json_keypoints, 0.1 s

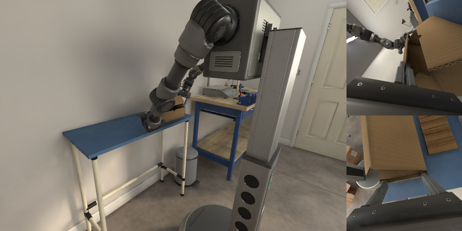R 603 -279 91, 1 51 -86, 100 -2 0, 90. L 551 -36 136, 20 -95 25, 74 -2 -67, 2. Base. Camera -235 777 431, 62 -72 -31, -75 -66 3
{"right": {"points": [601.4, -341.1, 194.1, 548.2, -278.1, 91.0, 658.1, -280.5, 91.5]}, "left": {"points": [527.4, 78.2, 106.6, 559.3, -35.9, 128.6, 542.6, -35.4, 143.7]}, "base": [0.0, 0.0, 0.000]}

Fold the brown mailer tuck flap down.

{"right": {"points": [601.5, -339.9, 187.2, 548.2, -278.2, 83.4, 658.2, -280.7, 83.8]}, "left": {"points": [526.1, 75.3, 116.2, 560.1, -38.4, 136.8, 546.7, -38.0, 151.6]}}
